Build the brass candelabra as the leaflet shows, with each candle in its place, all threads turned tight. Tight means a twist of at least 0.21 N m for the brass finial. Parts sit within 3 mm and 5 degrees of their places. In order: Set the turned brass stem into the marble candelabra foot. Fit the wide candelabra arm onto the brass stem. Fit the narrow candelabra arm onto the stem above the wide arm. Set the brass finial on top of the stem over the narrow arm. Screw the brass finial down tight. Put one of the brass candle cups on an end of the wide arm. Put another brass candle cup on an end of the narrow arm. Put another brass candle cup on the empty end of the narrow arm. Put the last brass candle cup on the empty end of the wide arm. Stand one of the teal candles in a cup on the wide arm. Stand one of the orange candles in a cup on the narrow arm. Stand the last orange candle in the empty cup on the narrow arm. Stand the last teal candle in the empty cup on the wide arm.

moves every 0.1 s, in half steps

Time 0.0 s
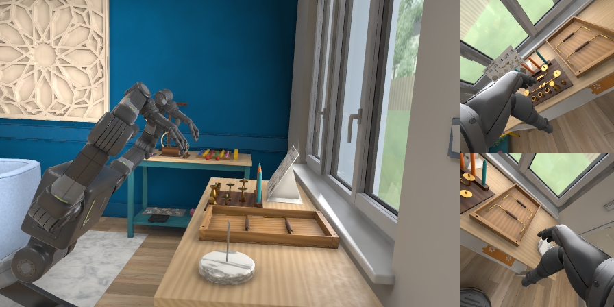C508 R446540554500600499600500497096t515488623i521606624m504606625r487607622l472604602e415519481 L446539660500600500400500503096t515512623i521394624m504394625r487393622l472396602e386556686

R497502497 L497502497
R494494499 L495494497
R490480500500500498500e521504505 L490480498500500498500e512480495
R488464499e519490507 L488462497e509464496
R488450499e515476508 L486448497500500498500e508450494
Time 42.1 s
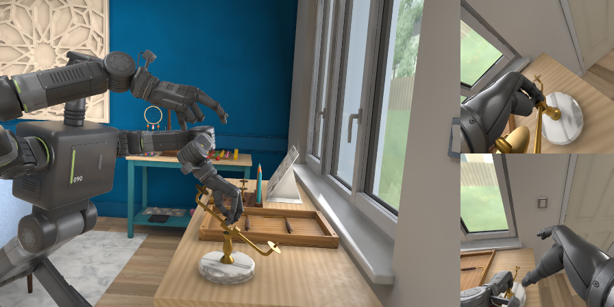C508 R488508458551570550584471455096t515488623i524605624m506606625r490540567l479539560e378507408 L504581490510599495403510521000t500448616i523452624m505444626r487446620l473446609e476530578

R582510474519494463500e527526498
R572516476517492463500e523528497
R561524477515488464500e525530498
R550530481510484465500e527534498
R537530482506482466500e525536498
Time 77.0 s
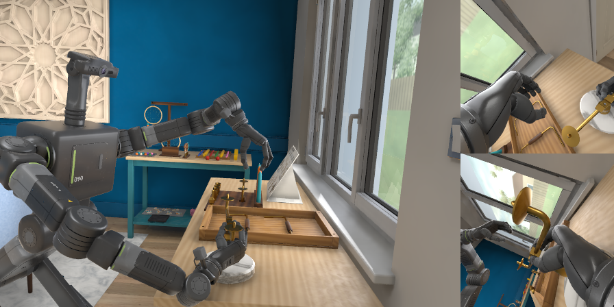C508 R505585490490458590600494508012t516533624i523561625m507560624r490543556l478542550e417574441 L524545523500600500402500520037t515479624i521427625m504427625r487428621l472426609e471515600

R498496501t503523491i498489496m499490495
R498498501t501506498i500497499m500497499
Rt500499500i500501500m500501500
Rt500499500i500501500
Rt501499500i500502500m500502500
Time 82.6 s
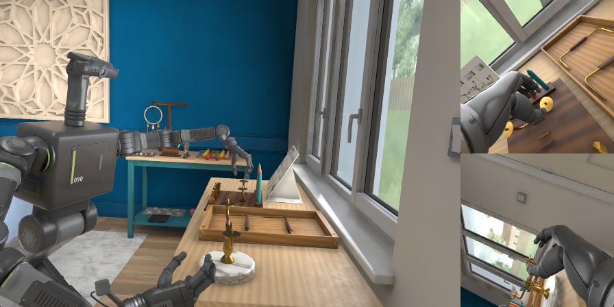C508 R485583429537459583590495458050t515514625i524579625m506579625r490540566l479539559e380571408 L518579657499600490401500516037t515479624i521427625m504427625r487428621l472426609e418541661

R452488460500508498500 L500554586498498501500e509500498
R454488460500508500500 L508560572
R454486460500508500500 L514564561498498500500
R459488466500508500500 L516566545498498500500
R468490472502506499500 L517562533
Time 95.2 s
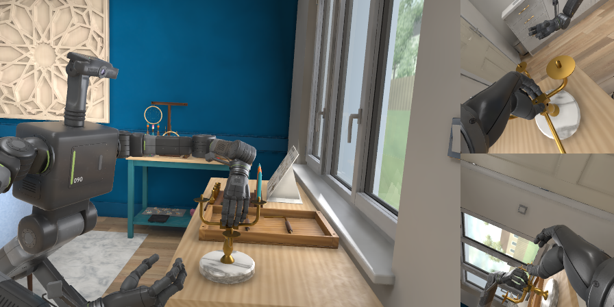C508 R472580417543458580587495450050t515514625i524579625m506579625r490540566l479539559e364566402 L503582495490600498505502600014t515467624i522438625m504438625r488439621l473440610e476539588

L500492502t500501500i500498500m500498500r500498500l500497500
L498484501t500505500i500496500m500495500r500494500l500493500
L497478503t500511500i499491500m500490500r500490500l500488500
L497472503m500492500r500490500l500489500
L499474504
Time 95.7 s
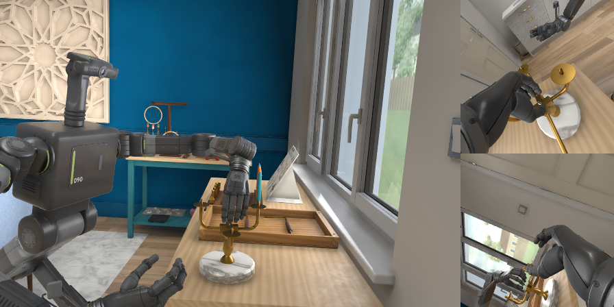C508 R472580417543458580587495450050t515514625i524579625m506579625r490540566l479539559e364566402 L503579495490600498505502600029t515474624i522431625m504430625r488432621l473430610e476537588

L500480502m500499501
hold
hold
hold
Lt500501501i500498501
Lt500508502i500490502m500495501r500506498l500501499
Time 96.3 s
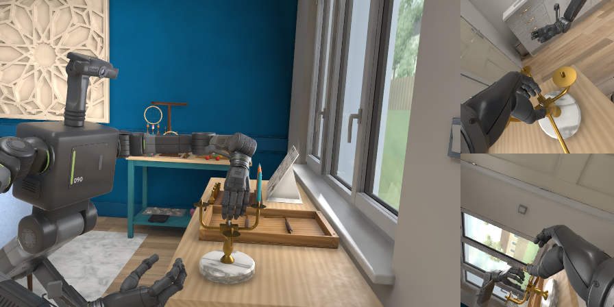C508 R472580417543458580587495450050t515514625i524579625m506579625r490540566l479539559e364566402 L503576495490600498505502600038t515479624i522426626m504428626r488427621l473425610e476536588

Lt500520502i501482502m501484502r501521487l503515496
Lt501527500i502473499m502473501r502532466l506530481
Lt501525497i502476497m502472499r502525456l506532463
Lr501512464l502521460
Lt500507498r501502481l501506473
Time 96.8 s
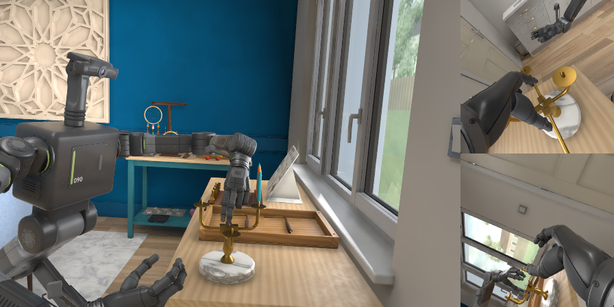C508 R472580417543458580587495450050t515514625i524579625m506579625r490540566l479539559e364566402 L503576495490600498505502600096t515511624i524395625m506395626r490460573l478462569e476536588

Ll500500486
Ll500499494
L499490512500496500500t500490502i500506501m500505500r500499496l501499496
L497476530500492500500t500489502i500512501m500511500
L495462556500482500500t500489501
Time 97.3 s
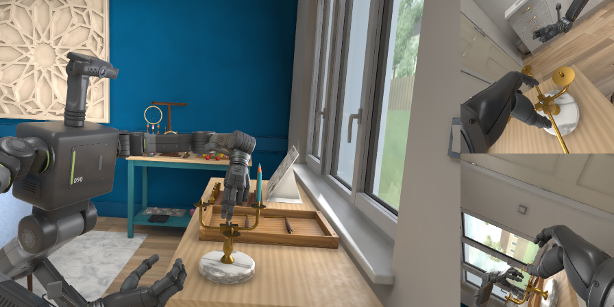C508 R472580417543458580587495450050t515514625i524579625m506579625r490540566l479539559e364566402 L503574498490600498501502600085t515503625i523405627m506402626r490460567l479461559e476535591

L491456580502472500500t500490500i500506499m500511500e483468588
L491460597502466500500t500491500i500507499m500511500e476466601
L491468601502462500500t500491499i500510499m500511499
L491478599502460499500t500490500i500510500m500512500
L492482595502458499500t500490500i500511500m500512500
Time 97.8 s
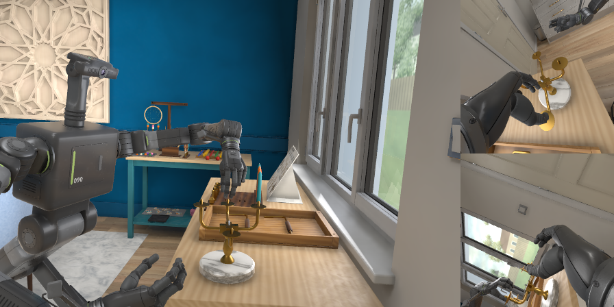C508 R472580418543458580587495450050t515514625i524579625m506579625r490540566l479539559e364566402 L501566519492600497473501596059t515490624i523417625m506417625r490460567l479461559e469529615

L492490593502460500500t500491500i500505500m500505500
L492496593504458501500t500498500i500505500m500505500
L493500591504458501500t500498500i500504500
L491506588502458499500i500502500m500502500e451502567
L492510586502458499500t500489498i500506499m500506498r500500498l500500499e450504562
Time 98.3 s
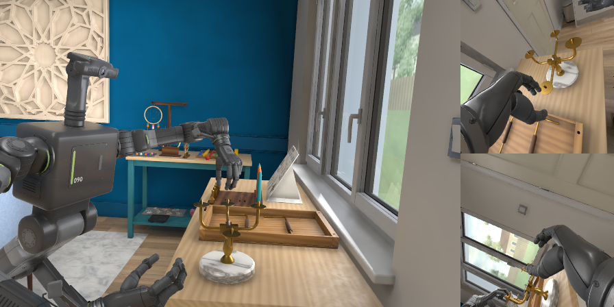C508 R472580418543458580587495450050t515514625i524579625m506579625r490540566l479539559e364566402 L499566543494600496438500578042t515483625i523425625m506425625r490460567l479461559e458529634

L490512586502460499500t500499500i500501500m500501500r500500499l500501500
L492516586504460501500t499500500l500500501
L492520586504458501500t500503501r500500501l500500501
L490522586504458499500t500501500
L490526586502458499500m500499500
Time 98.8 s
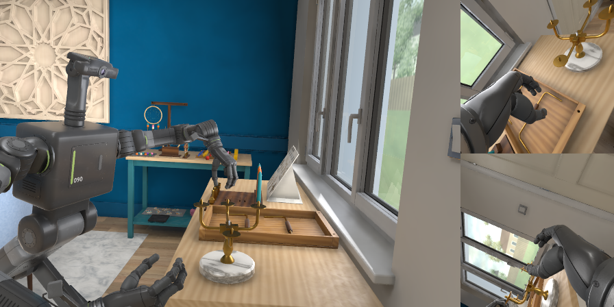C508 R472580418543458580587495450050t515514625i524579625m506579625r490540566l479539559e365566402 L497571562495600496416498554039t515481625i523426625m506426625r490460566l479461560e444533648

L489528588502458499500
L489530590502458500500
L488532594504458501500
L488532596504458499500
L485534597504460499500
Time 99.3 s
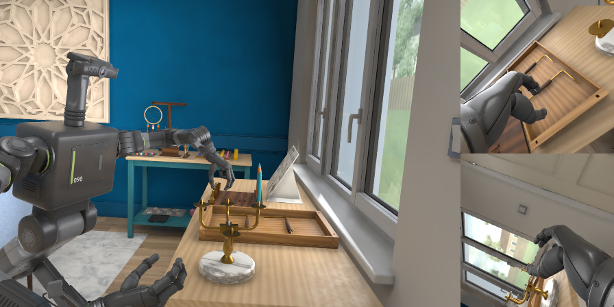C508 R472580418543458580587495450050t515514625i524579625m506579625r490540566l479539559e365566402 L494580588498600497401498517040t515481624i523426625m506426625r490460566l479461560e428539658

L484536601502460499500
L483538605502458500500e426524526
L482538609502458499500e425526523
L482540611504460499500e424524517
L481538613502460499500e423518513
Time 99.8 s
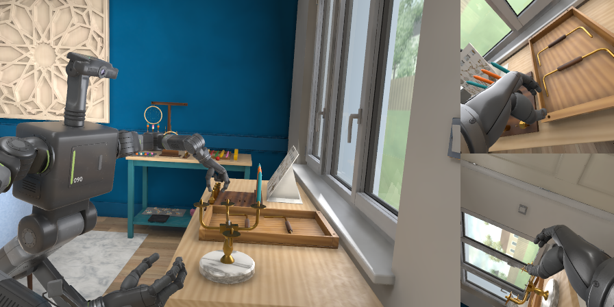C508 R472580418543458580587495450050t515514625i524579625m506579625r490540566l479539559e365566402 L490590614499600498402499482040t515481624i523426625m506426625r490460566l479461560e409545664

L482538611502464500500e430514508
L482536609502466500500e435512505
L483532597504472499500e444506503
L484528585502476499500e455506500
L487522565502482500500e469506499
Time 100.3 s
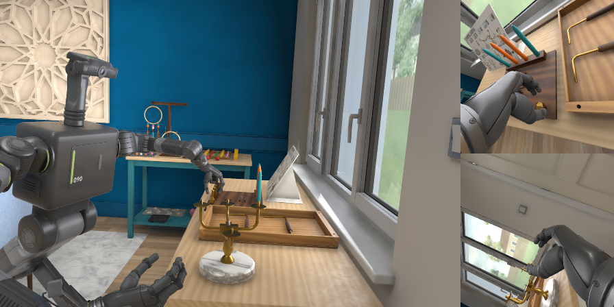C508 R472580418543458580587495450050t515514625i524579625m506579625r490540566l479539559e365566402 L486598639500600499409500458040t515481624i523426625m506426625r490460566l479461560e393548665

L491518547502488500500
L495512530502492499500
L496510518
L498508510500498500500
hold
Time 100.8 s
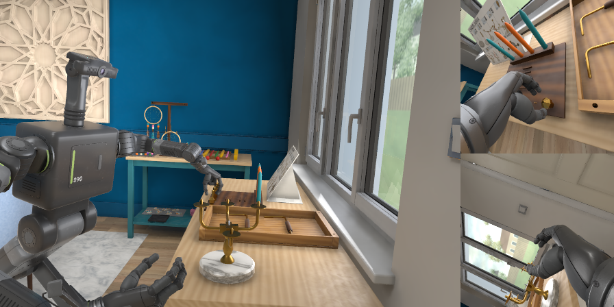C508 R472580418543458580587495450050t515514625i524579625m506579625r490540566l479539559e365566402 L484601645500600500412500453040t515481624i523426625m506426625r490460566l479461560e389548664

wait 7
L500498498
L501498496
hold
hold
hold
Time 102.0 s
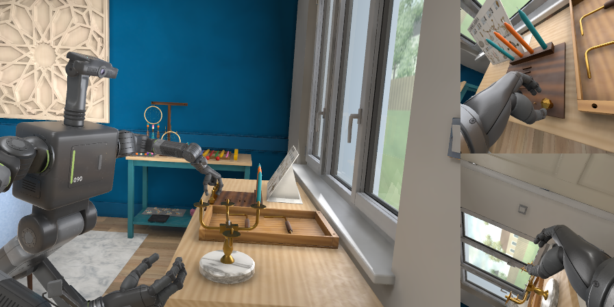C508 R472580418543458580587495450050t515514625i524579625m506579625r490540566l479539559e365566402 L485601644500600500412500453040t515481624i523426625m506426625r490460566l479461560e390548664

L499512498
L499526498t500497500i500503500m500503500
L499538498t500491500i500509500m500509500
L499538498t500488500i500512500m500512500
L499532498t500489500i500513500m500513500
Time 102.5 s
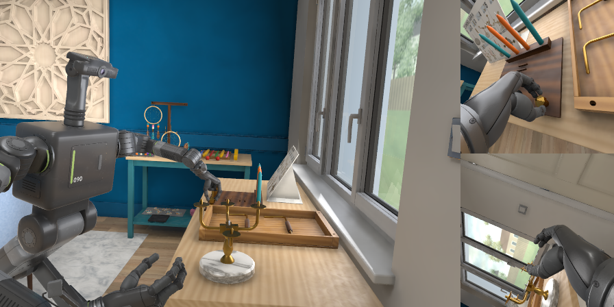C508 R472580418543458580587495450050t515514625i524579625m506579625r490540566l479539559e365566402 L484608644500600500412500453025t515474624i523434626m506433626r490460566l479461560e391548665

L500520498t500495500i500506500m500502500
L499512498t501496499i500501499m500501499r500500499
Lt502490497i499502498m500502497r500500497l500500498
Lt503487496i499504498m500506497
Lr500500497l501500497
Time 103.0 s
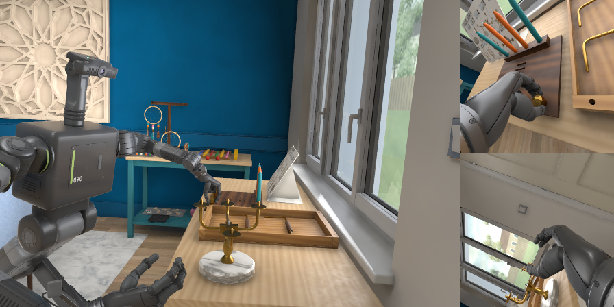C508 R472580418543458580587495450050t515514625i524579625m506579625r490540566l479539559e365566402 L484611644500600500412500453022t515472624i524436625m506434625r490460564l479461558e391548665

Lt502489497r500500497
Li499505498r500500497l501499497
Lr500500497
hold
Lr500500497l500500498
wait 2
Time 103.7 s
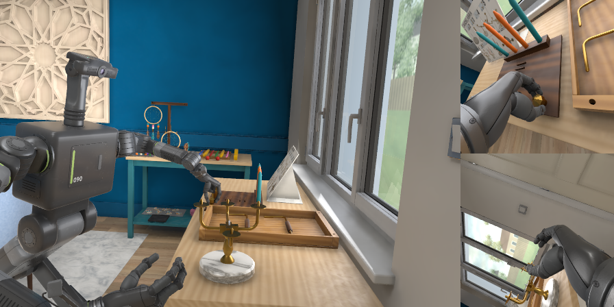C508 R472580418543458580587495450050t515514625i524579625m506579625r490540566l479539559e365566402 L484611644500600500412500453022t515472624i524436625m506434625r490460559l479460553e391548665

L500484498r500499498l500499498e496508499
L501468494
L504458476
L505460454t502489497r499499499l500499499
L509460426t501491498i499505499m500505499r499498499
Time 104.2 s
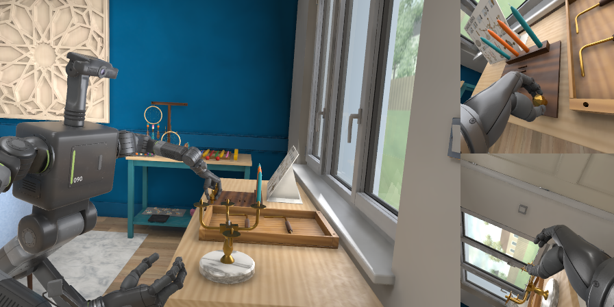C508 R472580418543458580587495450050t515514625i524579625m506579625r490540566l479539559e365566402 L485605640500600500412500453022t515472624i524436625m506435625r490459557l478459551e393548665

L514458407t501492498i499504499m500504499
L516456397t501491498i499505499
L519454394500498500500t501490498m500505498r500499500
L519452394t501489497i498506499m500506498
L521450394t500489497
